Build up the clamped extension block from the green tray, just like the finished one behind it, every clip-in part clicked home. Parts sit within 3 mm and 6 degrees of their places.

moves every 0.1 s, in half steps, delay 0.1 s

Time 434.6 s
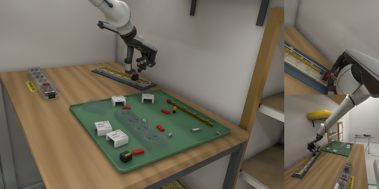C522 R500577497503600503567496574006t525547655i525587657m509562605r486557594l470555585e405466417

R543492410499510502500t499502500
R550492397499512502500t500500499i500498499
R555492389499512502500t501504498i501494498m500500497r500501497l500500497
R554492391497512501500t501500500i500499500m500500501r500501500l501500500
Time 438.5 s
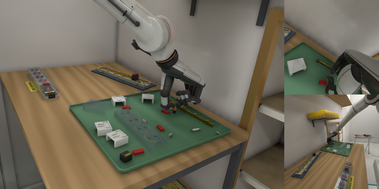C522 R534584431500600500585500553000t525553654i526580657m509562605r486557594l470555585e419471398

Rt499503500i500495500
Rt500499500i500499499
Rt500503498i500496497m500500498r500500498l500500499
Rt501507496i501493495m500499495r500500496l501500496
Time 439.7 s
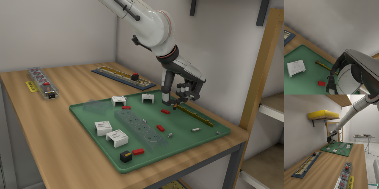C522 R534579431500600500585500553000t524554655i526578657m510562593r486558583l470558575e417469398

R498468499
R498476499m500502498r500502498l500501498
R498486499
hold
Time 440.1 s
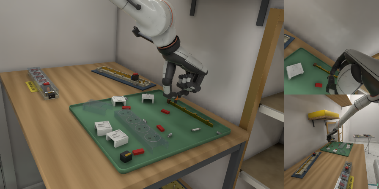C522 R534574431500600500585500553000t524554655i526578657m510564589r486559580l469559572e415468398

Rr499502499
hold
R495498504
R492498514500498500500
R483498534502496501500
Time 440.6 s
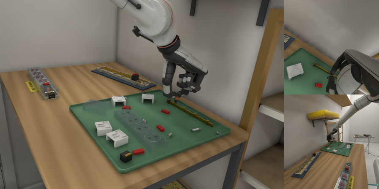C522 R534574432500600500585500553000t524554655i526578657m510564589r485561579l469559572e415468398

R473500554503492502500
R462500577505488503500
R454498596508486502500
R450498605510486503500
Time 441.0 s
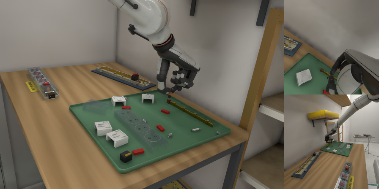C522 R527574446498600503581500559000t524554655i526578657m510564589r485561579l469559572e413467402

R448500609510484503500t501505497
R447500610510484506500t502506497i501494497
R447498610510484506500t502507496i501493496
R451498608509484505500t501508496i501492496
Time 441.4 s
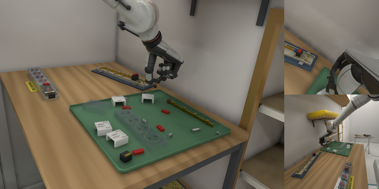C522 R517575467495600508575498566000t525554655i526578657m510564589r485561579l469559572e411467407

R451500608509484505500t501509495i502491495
R456506592509488505500t501510495
R464510574510490503500
R476508549508492502500t501511495i501490495
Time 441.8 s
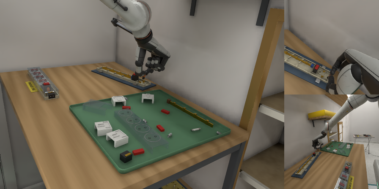C522 R507576490490599512567498574000t525554654i527578657m510564589r485561579l469559572e412469414

R487508527
R495508509
R499502502t501509496i502491495
Rt500506497i501494497m500500499
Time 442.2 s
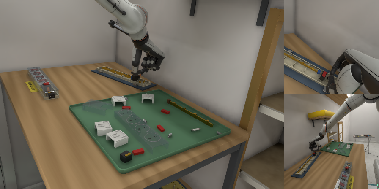C522 R503578497489598514564496577000t525554655i526578658m510564589r485561579l469559572e413470416

R499496497502500501500t500505497i501495497
R498498499
hold
R499500497
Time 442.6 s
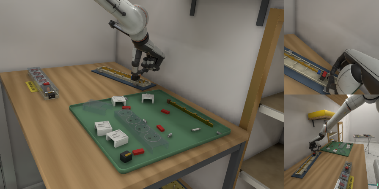C522 R503578497488598515564496577000t524554655i526578657m510564588r485561579l469559572e413470416

R498500496503500499500
R498504496
R499506497
R499508497
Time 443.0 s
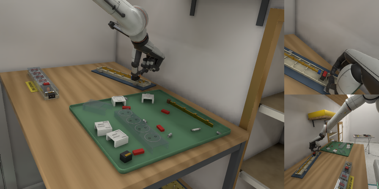C522 R503579497489598516564495577000t524554655i526578657m510564588r485561579l469559572e413470416

R498510499
R498508499
R498506499
R501502498
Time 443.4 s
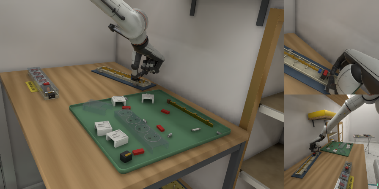C522 R503581497488598516564495577000t524554655i526578657m510564588r485561579l469559572e414471417

R502500497
hold
R500500496
R499500497496500495500
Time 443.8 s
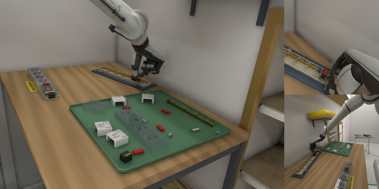C522 R503581497488598516564495577000t524554655i526578657m510564588r485561579l469559572e414471417

R497500501491500488500
R493498505487500483500t501506497i501494497
R491498504487500483500t501505498i501495498
R494498503487500486500t501506497i501494497
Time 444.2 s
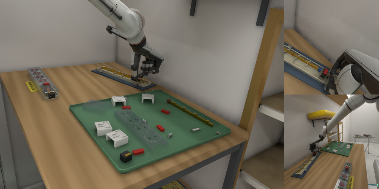C522 R503582497497600509564495577000t524554654i526578657m510564588r485561579l469559572e410469418

R495500501492500491500t501507496i501493496
R496498502497500494500t501508496i501492496
R497498501t501505498i501495498
Ri501495497
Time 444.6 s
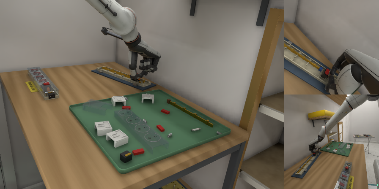C522 R503582498504600504564494577000t524554654i526578657m510564588r485561579l469559572e408468418

hold
hold
hold
hold
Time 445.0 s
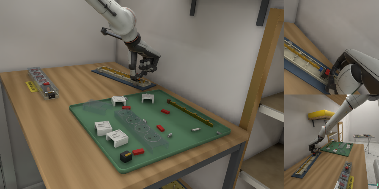C522 R503582498504600504563494577000t525554655i526578657m510564588r485561579l469559572e408468418

R500498496
hold
hold
hold
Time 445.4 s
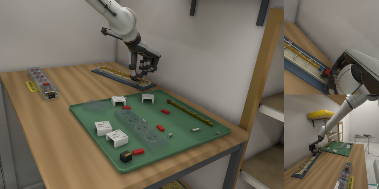C522 R503582497504600504563494577000t525554655i526578657m510564588r485561579l469559572e409468418

Rt500503499i500498499
Rt501500500i500499500
Rt500499500i500501500
Rt500498500i500502500
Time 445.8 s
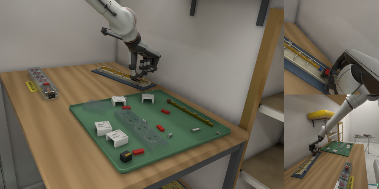C522 R503582497504600504563494577000t525554655i526578657m510564588r485561579l469559572e409468418

Rt500497500i500503500
Rt500497500i500505500m500499506r500499502l500499502
Rm499499508r500497509l501497508
Rm499499508r500499507l500499506
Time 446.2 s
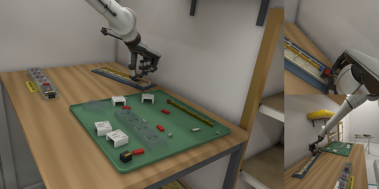C522 R503582497504600504563494577001t525550655i526582657m510563592r485560581l468558573e409468418

Rm499500509r500499504l501499503
Rm500499507r500500503l501498504
Rt500501500m500499505
Rm500500503r500500503l501499505
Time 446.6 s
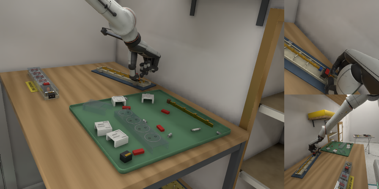C522 R503582497504600504563494577002t525550655i526584657m509562602r485558588l469555581e409468418

Rr500500503
Rm500500502r500500503
Rr500499502
R499494497r500499502
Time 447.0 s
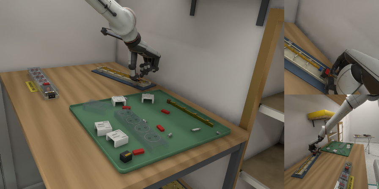C522 R503582497504600504563494577001t525551655i526584657m509562605r486558592l470555584e409468418

R500486496
R505478487500502500500
R517472471499506502500
R532474449499508502500
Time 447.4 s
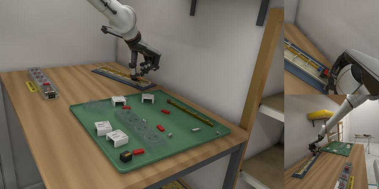C522 R504579495504600504564495576000t525551655i526584657m509561605r486557594l470555584e408467416

R545480427497512501500
R556486408497514501500
R564492398499516502500
R566498395499518502500
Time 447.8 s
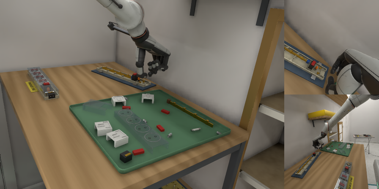C522 R515575479503600503571496570000t525551655i526584657m509561605r486557594l470555584e410467411

R566500395497518501500
R567498393497518501500
R566500395496516502500
R564500398497516501500
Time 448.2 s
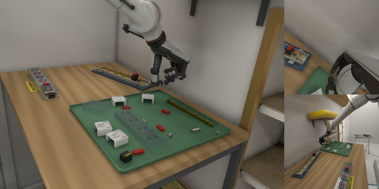C522 R529575456501600502580498560000t525551655i526584657m509561605r486557594l470555584e416470405

R560504405497516501500
R550510418497514501500
R536516438497510501500
R522518462498506499500
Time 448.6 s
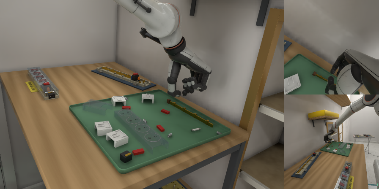C522 R542577437499600501586500551000t525551655i526584657m509561605r486557594l470555584e423474400

R510514483499504497500
R501510494
R497504501
hold
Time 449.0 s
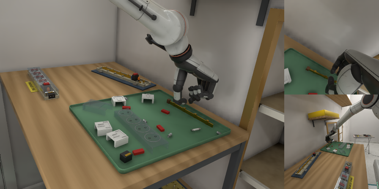C522 R544580433500600501587500549000t525551655i526584657m509561605r486557594l470555584e424475400

hold
hold
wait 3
R497496501
hold
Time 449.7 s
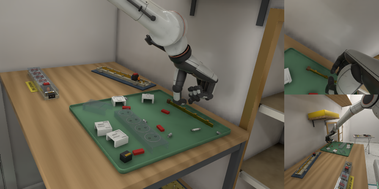C522 R544580433500600500587500549000t525551655i526584657m509561605r486557594l470555584e424475400

hold
hold
R492506509
R486514520499498502500
R486516520
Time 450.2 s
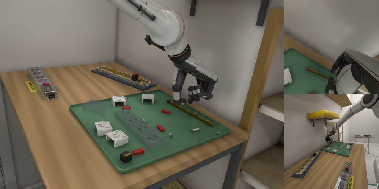C522 R543581435500600500587500549000t525551655i526584657m509561605r486557594l470555584e424475401

R490514513
R494514506
R496518502
R498514499
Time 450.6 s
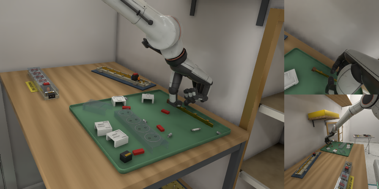C522 R541585437499600500587501550000t525551655i526584657m509561605r486557594l470555584e425476402

R498508499
R498502499
hold
Ri499499500
